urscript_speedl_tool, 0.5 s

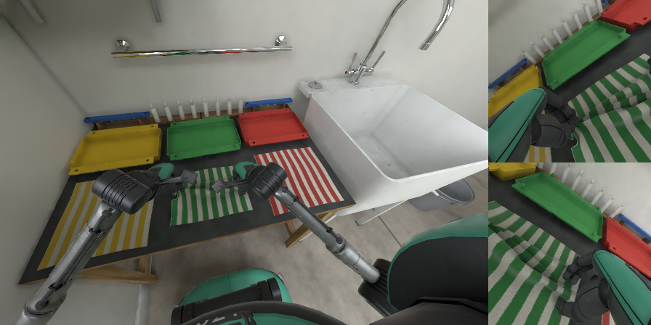R 6 485 279, -10 99 -1, -23 -1 97, 32, tips 15 23 125, 24 70 126, 6 70 125, -10 41 66, -21 39 60. L -181 444 241, 9 100 3, 23 1 -97, 0, tips 17 -52 120, 24 -55 125, 6 -50 121, -10 -43 56, -22 -42 51. Base. Head -14 42. Camera 500, 3 79 62, 100 -4 0

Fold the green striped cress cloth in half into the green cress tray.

speedl(in_tool([0.001, 0.000, 0.002, 0.00, 0.00, 0.00]), a=5) # right
rq_move(197) # right
set_thumb([0.000, 0.010, 0.000]) # right
set_index([0.000, -0.014, 0.000]) # right
set_middle([0.000, -0.008, 0.001]) # right
set_ring([0.000, 0.000, 0.000]) # right
set_little([0.000, 0.000, 0.000]) # right
speedl(in_tool([0.000, 0.000, 0.000, 0.00, 0.00, 0.00]), a=5) # left
rq_move(255) # left
set_thumb([0.000, 0.000, 0.000]) # left
set_index([0.000, 0.000, 0.000]) # left
set_middle([0.000, 0.000, 0.000]) # left
set_ring([0.000, 0.000, 0.000]) # left
set_little([0.000, 0.000, 0.000]) # left
set_base([0.000, 0.000, 0.000])
set_head([0.00, 0.00])
